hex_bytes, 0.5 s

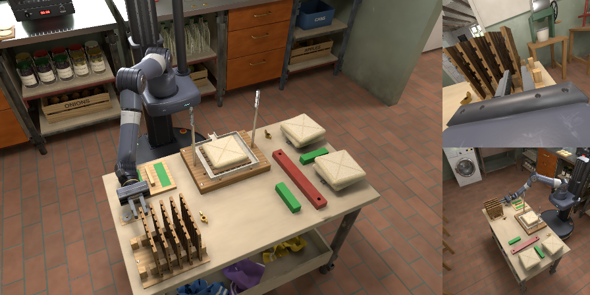R -266 964 655, 42 0 -91, -91 0 -42, 23. Base. Camera 1055, 1 70 71, 100 -1 0

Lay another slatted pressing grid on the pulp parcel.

80B7F8862800800800C9A800800800
